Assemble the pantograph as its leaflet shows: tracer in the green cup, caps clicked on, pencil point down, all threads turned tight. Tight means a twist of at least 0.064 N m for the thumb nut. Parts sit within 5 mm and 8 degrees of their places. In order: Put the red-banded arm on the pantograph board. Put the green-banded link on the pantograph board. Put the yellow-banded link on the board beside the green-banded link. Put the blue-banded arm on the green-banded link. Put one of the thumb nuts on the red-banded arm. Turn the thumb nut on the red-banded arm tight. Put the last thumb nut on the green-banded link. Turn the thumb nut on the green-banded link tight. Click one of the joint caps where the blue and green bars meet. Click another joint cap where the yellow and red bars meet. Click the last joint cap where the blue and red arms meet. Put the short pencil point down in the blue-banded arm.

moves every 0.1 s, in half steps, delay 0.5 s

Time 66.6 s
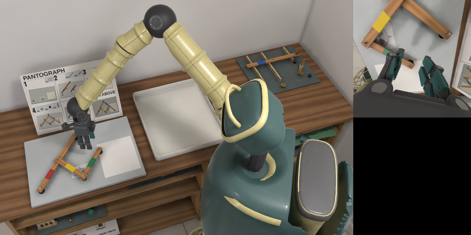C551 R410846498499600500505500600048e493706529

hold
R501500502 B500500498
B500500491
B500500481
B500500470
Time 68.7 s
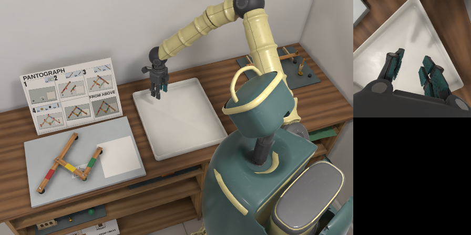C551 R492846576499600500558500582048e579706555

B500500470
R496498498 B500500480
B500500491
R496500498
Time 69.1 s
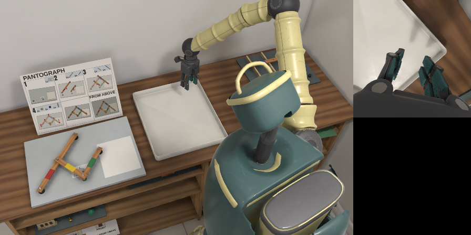C551 R528846589499600500573500569048e609706552

hold
hold
hold
R508500504500496500500
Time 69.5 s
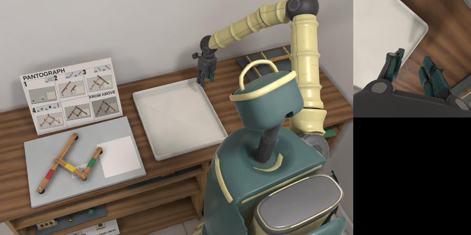C551 R547846593499600500579500561048e623706548

R519500511500492500500
R537502525500484500500
R554504537500476500500
R571504546500470500500e574530513
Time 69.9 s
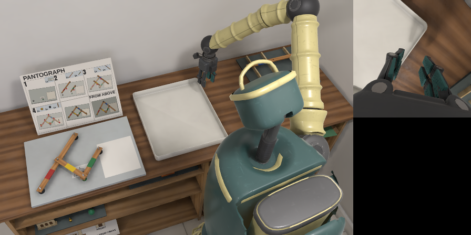C551 R547846593499600500579500561048e623706548

R582504553500466500500e584534511
R586504555500464500500e585538508
R587506556502462499500e581538506
R590506557502462499500e575538502
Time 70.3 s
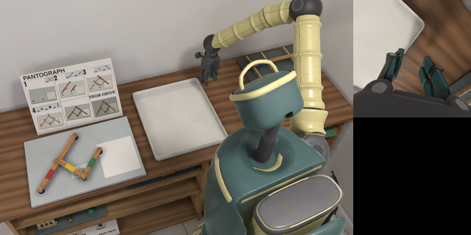C551 R552846597499600500573500568048e631709550

R590506557499462498500e571538500
R587504556500462500500e567540498
R587502556502462499500e562538498
R589504555502462499500e556538497
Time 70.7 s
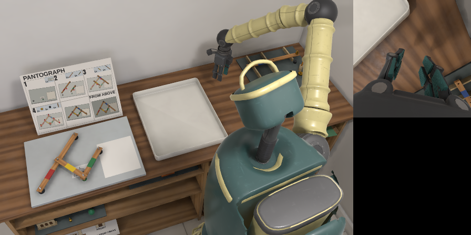C551 R570847609499600500552501585048e649717552

R587504556502462499500e550538496
R587506556502462499500e546540497
R584504556502464499500e540536496
R578504551502466499500e532534498
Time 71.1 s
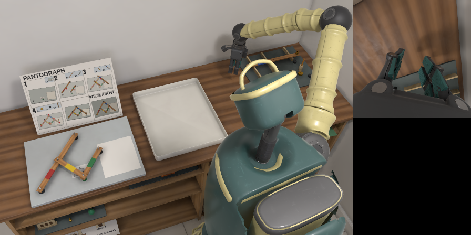C551 R590848622499600499525501597048e665726552

R571504546502468499500e524530499
R561504539502474499500e520526500
R546504530502480499500e514522502
R532504521502486499500
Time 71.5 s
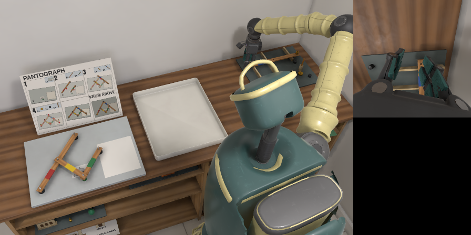C551 R610850635499600499496501600048e676735551

R521506514502490499500
R512504509502494499500
R505506504500496500500
hold
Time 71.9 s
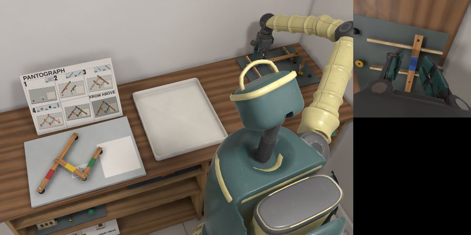C551 R625851644499600500474500597048e680741551

hold
hold
hold
hold
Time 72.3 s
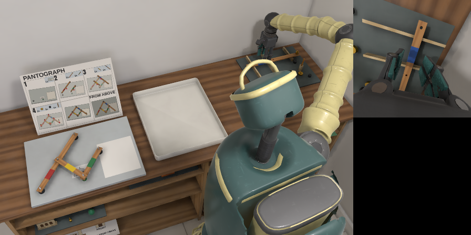C551 R630852647500600500467500595048e681743551

hold
R497498500
hold
R499498498
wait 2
R499506498
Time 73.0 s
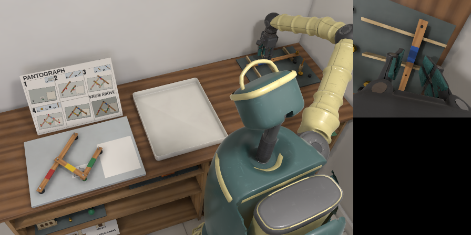C551 R630853647500600500467500594048e681743551

R499518498
R502530499
R502536499502500499500
R500532500
R499524498
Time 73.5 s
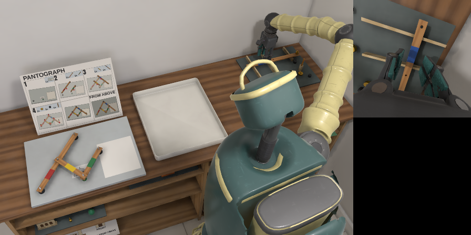C551 R629853647500600500467500594048e681743551

R499514498
R499508498
hold
hold
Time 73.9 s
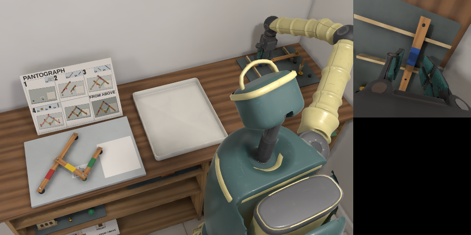C551 R630860647500600500467500594048e679746553

R500498500500500500462
hold
hold
hold
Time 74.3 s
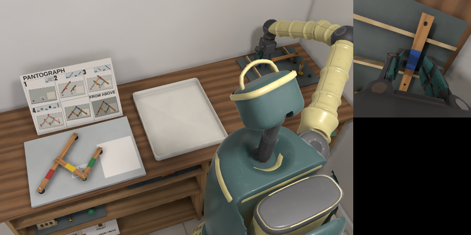C551 R630863647500600500467500594048e678747554

hold
hold
hold
hold
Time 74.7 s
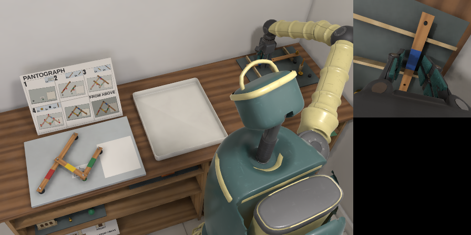C551 R630863647500600500467500594034e678747554

R499484498
R498468497
R493450491500504500500e513480487
R480442480500508500500e512472486
R459450464500518500500e502460486
R437468445499526498500e491458489
R426482434499532498500e484460492
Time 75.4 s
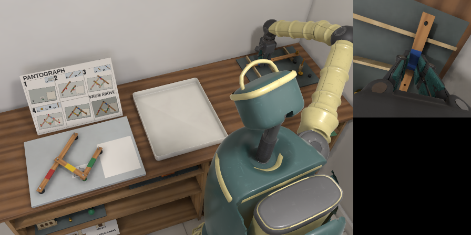C551 R630861647500600500467500594021e679745553

R422490429500534500500e478458494
R421492427498534501500e475460497
R421492427498534501500e469460499
R418494427498534501500e462460499
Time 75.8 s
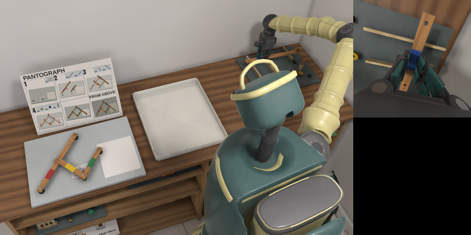C551 R625852643500600501474499597021e681740550

R418494427498534501500e454458500
R419494426497534500500e447458501
R419492429500534500500e444458500
R419492429500534500500e440458498
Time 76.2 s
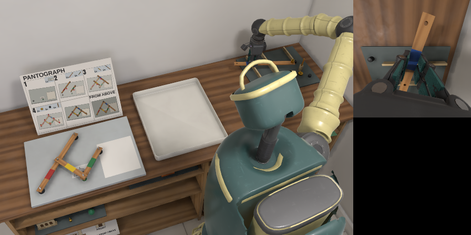C551 R606849626500600501503499600021e675728549

R420494430498534501500e435460498
R426494434498532501500e435462498
R433494440500528500500e439466497
R445494449500524500500
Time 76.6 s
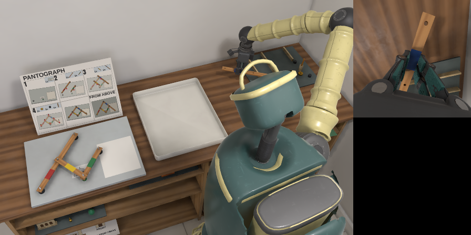C551 R589848610500600500529500596021e663718548

R456496460498518501500
R468496472498514501500
R477498480498510501500
R485498487
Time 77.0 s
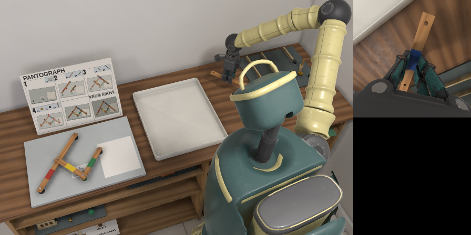C551 R572846595500600501552499585021e649709548

R491498492500502500500
hold
hold
hold
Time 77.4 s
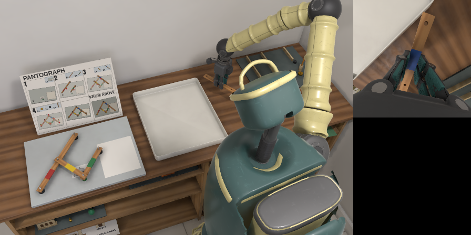C551 R564846588500600501562500578021e642706547

hold
hold
R500500500
hold
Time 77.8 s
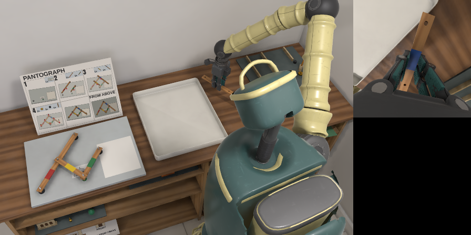C551 R561846586500600500564500577021e639705546

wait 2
B500500502
B500500511
R497500500 B500500523
R494500499 B500500535
R494498499 B500500546
R496498498 B500500556
B500500564
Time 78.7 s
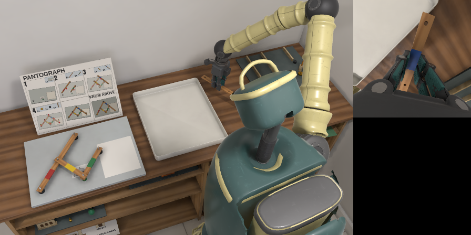C551 R561846586500600500564500577021e639705547

B500500570
B500500574
R499498498 B500500576
B500500575
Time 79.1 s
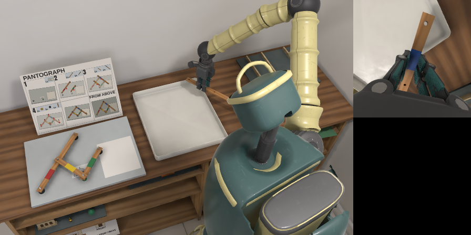C551 R534846581500600500552500585021e617705554

B500500573
B500500569
B500500562
B500500553
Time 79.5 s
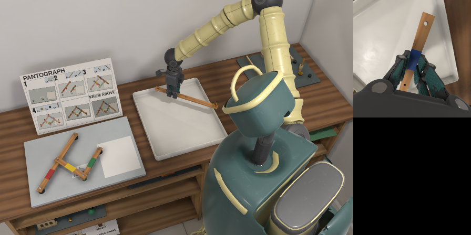C551 R500846569500600500535500594021e591705558

B500500543
B500500533
R503500500 B500500520
B500500508
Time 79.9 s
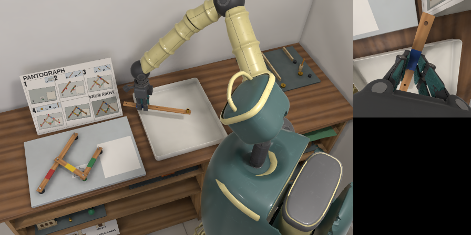C551 R462846545500600500511500599021e549705555

R502498503
R502498503
hold
hold
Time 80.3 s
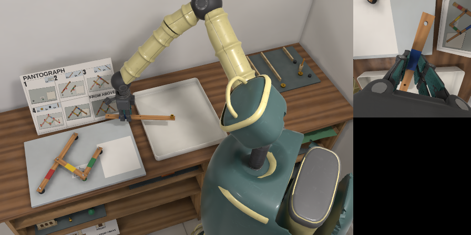C551 R448846533500600500501500600021e535705552

hold
R494500495500504500500
R483502491500508500500
R466504483500512500500
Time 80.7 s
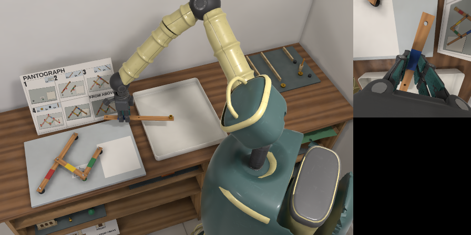C551 R448846532500600500501500600021e533705552

R452504474500518500500
R437506465500526500500
R426508461500530500500e431512457
R420510459500534500500e427518455
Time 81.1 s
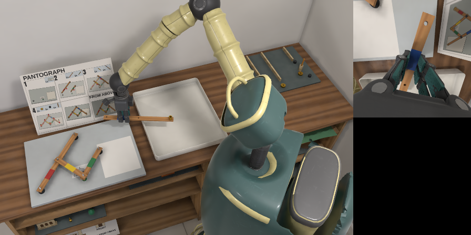C551 R447846532499600500503500600021e533705551

R420510459500534500500e429518451
R428510460500530500500e436518454
R436508464501526502500e448518459
R448508472501520502500e459516466
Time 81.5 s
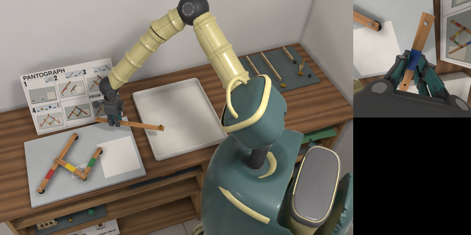C551 R433848525500600500522500597021e518707543

R460510478498516501500e466514473
R471512485498512501500e474514482
R481514492500508500500e481512489
R491512495500504500500e488510494
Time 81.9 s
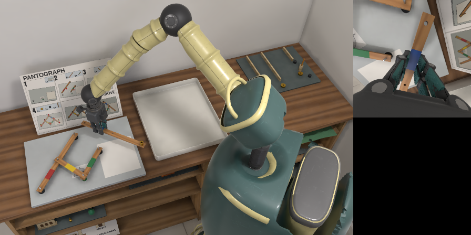C551 R417850516501600500545499589021e504711532

R495508496501502502500e495506496
R499504498e499502498
hold
R501498502
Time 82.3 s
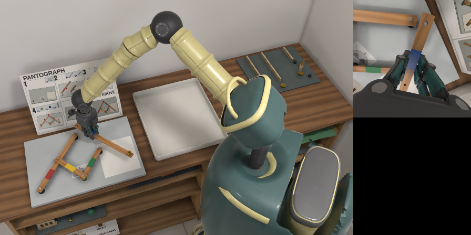C551 R410853513501600500553500585021e498714528

hold
hold
hold
hold
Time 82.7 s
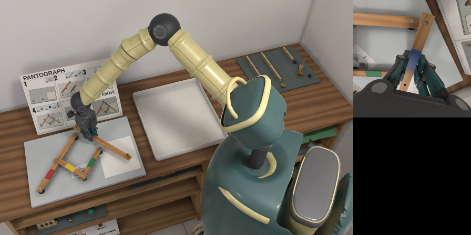C551 R409854512500600501554500584021e497715527

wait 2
R494500489499500498500
R488500479
R485500474
R486502475
R492504483
R497506492
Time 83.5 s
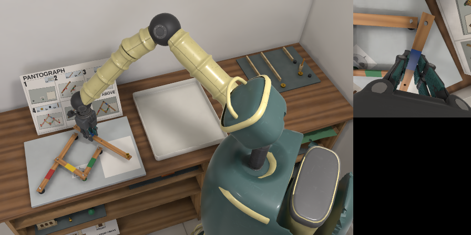C551 R409854513500600500554500584021e496715527

R499504498
R499502498
hold
hold
